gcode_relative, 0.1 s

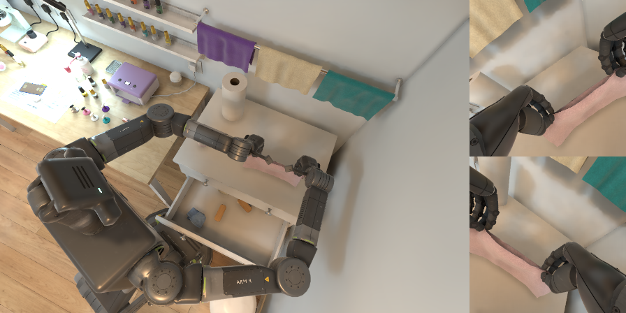R 621 -272 449, -8 12 -99, 90 43 -2, 2, tips 17 42 123, 21 59 126, 3 58 125, -12 53 122, -28 54 110. L 561 -102 450, 3 -13 -99, -96 -26 0, 0, tips 17 -45 122, 22 -59 126, 4 -56 125, -12 -51 122, -28 -53 109. Base. Camera 148 -302 1397, 33 25 -91, 69 -73 5

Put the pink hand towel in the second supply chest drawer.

T1 G91 G1 X-7.6 Y-2.6 Z-0.3 A0.0 B0.0 C0.0 S0.0
T2 G91 G1 X-6.7 Y-3.0 Z0.0 A0.0 B-0.2 C-0.2 S0.0
